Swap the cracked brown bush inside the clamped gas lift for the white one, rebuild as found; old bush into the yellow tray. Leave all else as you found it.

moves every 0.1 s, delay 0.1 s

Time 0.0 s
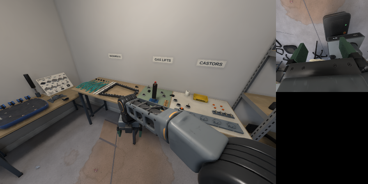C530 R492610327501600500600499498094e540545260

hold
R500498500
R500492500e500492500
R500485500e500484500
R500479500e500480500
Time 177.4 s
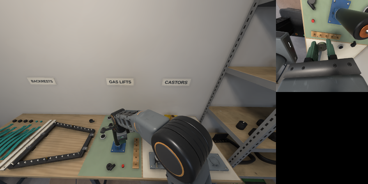C530 R477637338500600500463500593027e525551278

R481461527501461500500
R479465528501462500500
R481471527500462500500
R483483524500461500500
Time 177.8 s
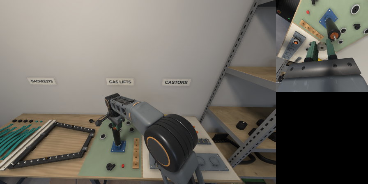C530 R468620349500600500417500556027e521554283

R486497519500462500500
R491512513501464500500
R494522508501467500500
R497523504500475500500
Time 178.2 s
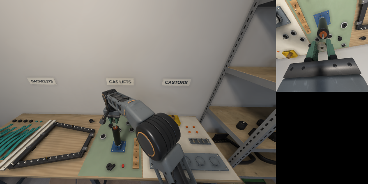C530 R463621357500600500400500503027e516559290

R499518502500484500500
R500511500
R500506500500498500500
R500503500
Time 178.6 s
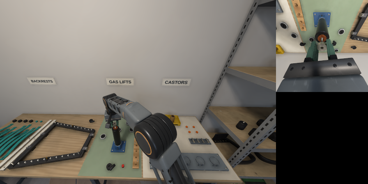C530 R463628357500600500402500483027e514561292

hold
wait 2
R500500500
R501502500
R501503499
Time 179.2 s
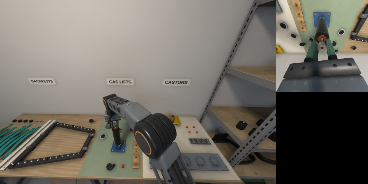C530 R463628358500600500402500482027e514561292

R500503500
R500502500
R500502500
R500503500
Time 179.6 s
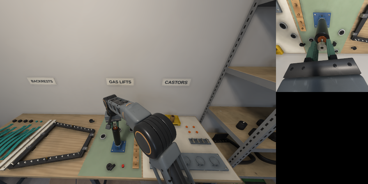C530 R463630357500600500402500482027e514562292

R500504500
R500504500
R500504500
R500504500
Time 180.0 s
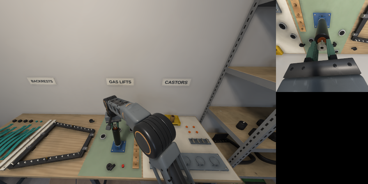C530 R463631357500600500402500482027e514562293

R500505500
R500505500
R500504500
R500503500
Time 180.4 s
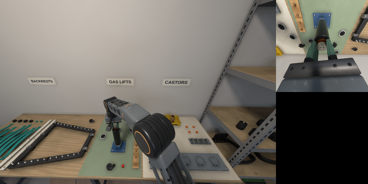C530 R463633357500600500402500482027e513562293

hold
R500501500
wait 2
R500501500500523501500
R500501500500546501500
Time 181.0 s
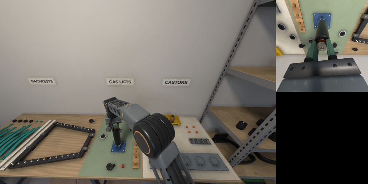C530 R463634357500600500402500482027e513562293

R500501500500554501500
R500501500500555501500
R500501500500555501500
R500501500500556501500
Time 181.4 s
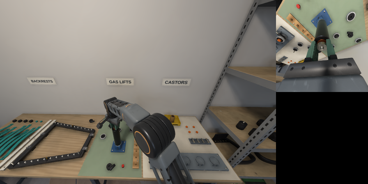C530 R463634357500600500416500554027e513562293

R500501500500556501500
R500501500500556501500
R500500500500555501500
R500500500500555501500
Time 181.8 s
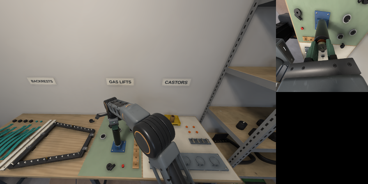C530 R463634358500600500484500599027e513562293

R500500500500556500500
R500500500500555500500
R500500499500554501500
R500500499500555501500
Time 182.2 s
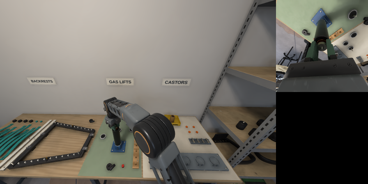C530 R463634358500600500563499578027e513562293

R500500499499555501500
R500500499499555501500
R500500499499555501500
R500500499499555501500
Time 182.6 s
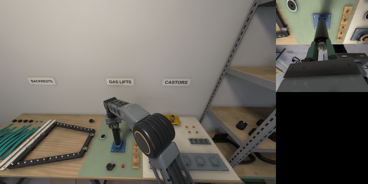C530 R463634357501600501600499505027e513562293

R500499499500555501500
R500499499500555501500
R500499499500555501500
R500499499500555501500
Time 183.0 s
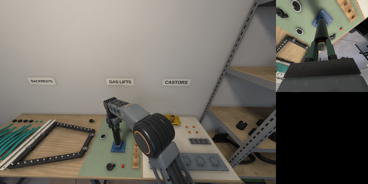C530 R463634357501600500571499429027e513562293

R500499500500555501500
R500499500500555501500
R500499500500555501500
R500499500500551501500
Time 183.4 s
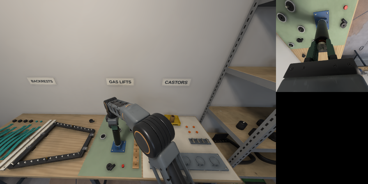C530 R463634358501600500495500400027e513562293

R500499500501532501500
R500499500501511500500
hold
R500499500500500500500
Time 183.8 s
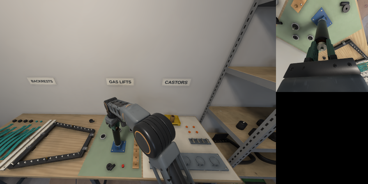C530 R463634357500600500448500415027e513562293

hold
R500499500500499500510
R500499500500497500506
R500499500500491500500
R500499500500473500500
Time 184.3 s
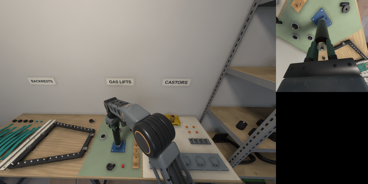C530 R463634357500600500451500413027e513562293

R500499500500455500500
R500500500501447500500
R500500500501445500500
R500500499500445499500
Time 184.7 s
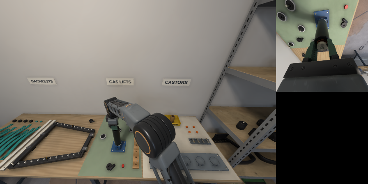C530 R463634358499600500516501401033e514562293

R500500500500445499500
R500500500500445500500
R501500500500445500500
R501500500500446500500
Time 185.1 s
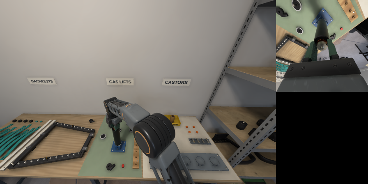C530 R463634357500600500584500446033e513562293

R500500500501446500500
R500500500501445500500
R500500500500445499500
R500500500500446499500
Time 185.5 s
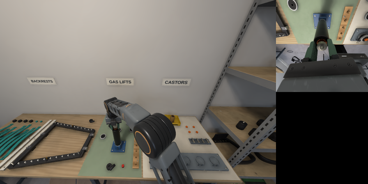C530 R463634357500600500596500527033e514562293

R500500500500445500500
R500500500500445500500
R500500500501445500500
R500500500501445500500
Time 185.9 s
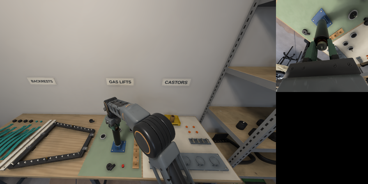C530 R463634358500600500545500589033e513562293

R500499500500445499500
R500499500500445499500
R500500500500445500500
R501500500501445500500
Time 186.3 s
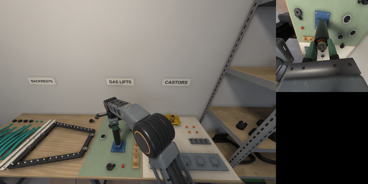C530 R463634357500600500463500593033e513562293

R501500500501446500500
R500500500500446500500
R500500500500445500500
R500500500500445500500
